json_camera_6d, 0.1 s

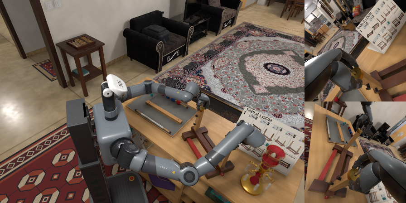R 445 247 1136, -2 75 66, -12 -66 74, 32, tips 17 24 123, 26 73 124, 6 72 124, -13 40 64. L 335 45 1359, -2 74 67, -89 29 -35, 32, tips 17 -24 123, 26 -73 125, 6 -72 124, -13 -40 65. Base. Camera 1223, 2 -75 -66
{"right": {"position": [0.445, 0.247, 1.136], "rotation": [-0.993, 0.059, -0.104, -0.117, -0.661, 0.741], "gripper": 0.032, "thumb": [0.017, 0.024, 0.123], "index": [0.026, 0.073, 0.124], "middle": [0.006, 0.072, 0.124], "ring": [-0.013, 0.040, 0.064]}, "left": {"position": [0.335, 0.045, 1.359], "rotation": [0.458, 0.603, -0.653, -0.889, 0.291, -0.355], "gripper": 0.032, "thumb": [0.017, -0.024, 0.123], "index": [0.026, -0.073, 0.125], "middle": [0.006, -0.072, 0.124], "ring": [-0.013, -0.040, 0.065]}, "base": [0.000, 0.000, 0.000]}

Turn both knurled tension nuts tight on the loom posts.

{"right": {"position": [0.444, 0.247, 1.136], "rotation": [-0.950, -0.225, 0.219, 0.313, -0.626, 0.714], "gripper": 0.016, "thumb": [0.019, 0.049, 0.115], "index": [0.025, 0.060, 0.121], "middle": [0.006, 0.060, 0.120], "ring": [-0.013, 0.040, 0.062]}, "left": {"position": [0.334, 0.044, 1.359], "rotation": [0.043, 0.664, -0.746, -0.999, 0.010, -0.049], "gripper": 0.017, "thumb": [0.019, -0.048, 0.116], "index": [0.025, -0.060, 0.122], "middle": [0.006, -0.061, 0.121], "ring": [-0.013, -0.040, 0.062]}, "base": [0.000, 0.000, 0.000]}
